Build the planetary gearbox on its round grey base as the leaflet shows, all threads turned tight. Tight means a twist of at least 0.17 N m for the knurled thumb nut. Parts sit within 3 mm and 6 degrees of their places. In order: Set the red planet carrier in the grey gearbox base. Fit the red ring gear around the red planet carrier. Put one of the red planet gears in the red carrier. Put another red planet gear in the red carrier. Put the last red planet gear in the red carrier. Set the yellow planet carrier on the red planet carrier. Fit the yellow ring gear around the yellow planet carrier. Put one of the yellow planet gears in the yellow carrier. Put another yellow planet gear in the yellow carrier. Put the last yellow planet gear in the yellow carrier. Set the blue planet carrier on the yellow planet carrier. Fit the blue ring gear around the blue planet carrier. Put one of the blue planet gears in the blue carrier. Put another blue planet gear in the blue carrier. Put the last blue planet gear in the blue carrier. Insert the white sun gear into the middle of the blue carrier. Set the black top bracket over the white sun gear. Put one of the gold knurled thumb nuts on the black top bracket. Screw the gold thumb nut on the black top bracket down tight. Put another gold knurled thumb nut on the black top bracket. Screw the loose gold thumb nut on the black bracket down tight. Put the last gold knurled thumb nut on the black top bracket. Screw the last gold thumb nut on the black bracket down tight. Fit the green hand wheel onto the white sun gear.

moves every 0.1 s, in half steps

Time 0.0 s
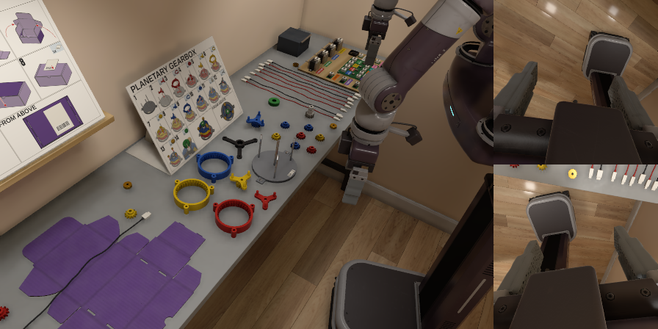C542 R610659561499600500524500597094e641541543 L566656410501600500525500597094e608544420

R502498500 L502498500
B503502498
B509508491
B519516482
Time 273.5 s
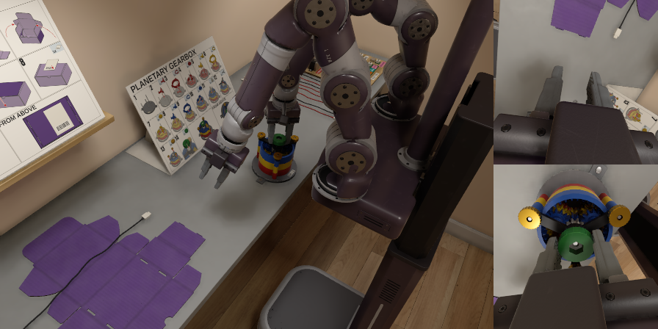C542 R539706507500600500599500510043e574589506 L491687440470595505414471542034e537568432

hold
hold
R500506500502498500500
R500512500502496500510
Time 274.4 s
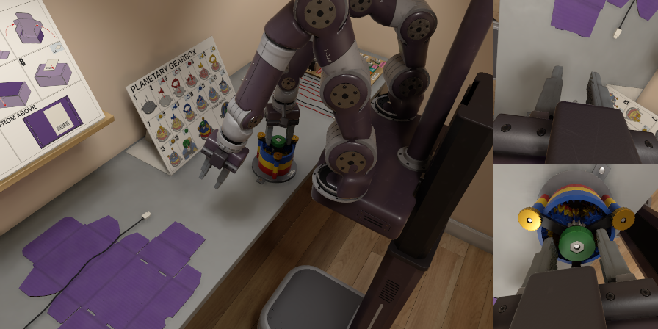C542 R539708507500600500599500512053e573590506 L491687440470595504414471542034e537568432

R505462505500498500500
R521450523500484500500
R544448543500466500540
R561456564500452500540
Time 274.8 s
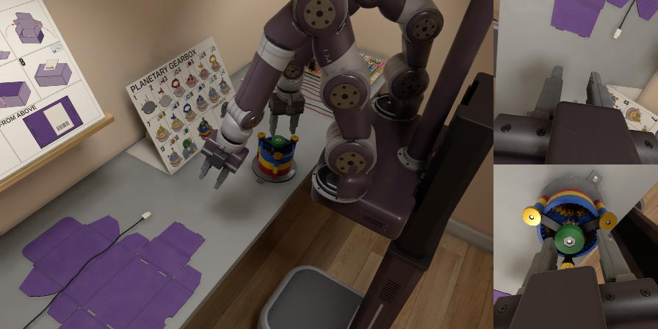C542 R542700510500600500598500519053e581583508 L491687440470595505414471542034e537568432

R573468576500444500536
R577474581500440498500
R577474581500440498500e550472530
R570476573500444498500e542474527
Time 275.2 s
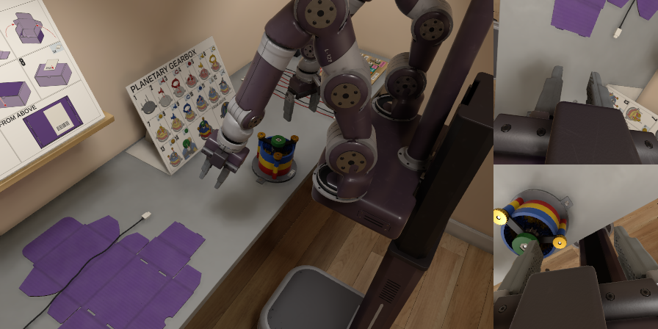C542 R556694525499600500583501556094e593577514 L491687440470595505414471542034e537568432

R563480566502448498500e533476523
R551484552502460498500e524484518
R537490536502472498500
R521494519
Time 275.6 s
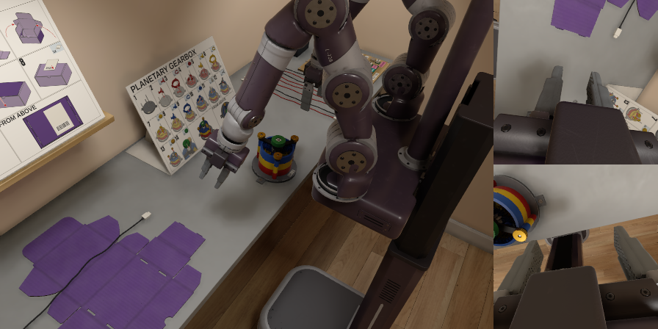C542 R567690538499600500561501579094e599573518 L491687440470595504414471542034e537568432

R507498507502494498500
hold
R500500500500500500500
R502498500
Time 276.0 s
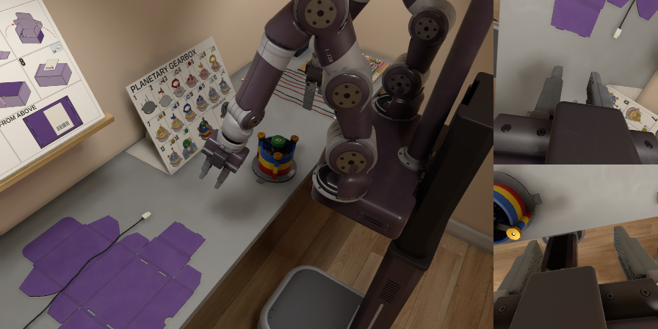C542 R569690539500600500557500582094e599573518 L491687440470595504414471542034e537568432

hold
hold
hold
hold
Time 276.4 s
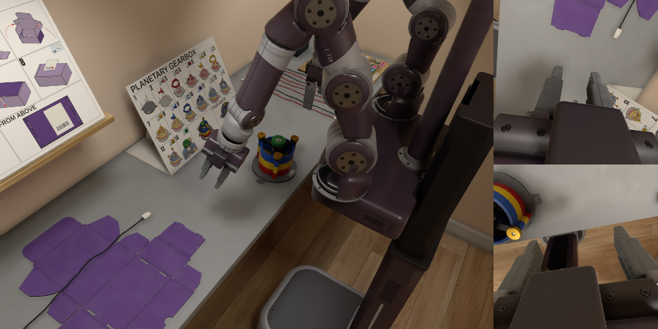C542 R569689539500600500557500582094e600573518 L491687440470595504414471542034e537568432

hold
hold
hold
hold
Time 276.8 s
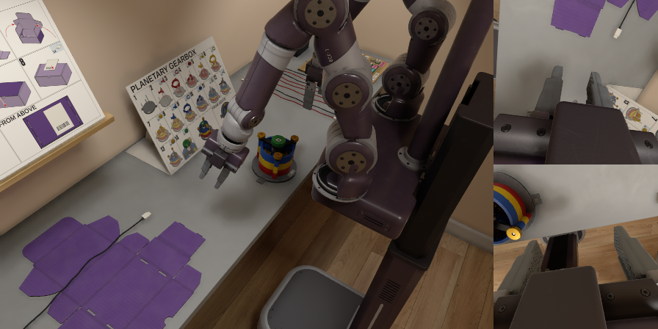C542 R569689539500600500557500582094e600573518 L491687440470595504414471542034e537568432

done
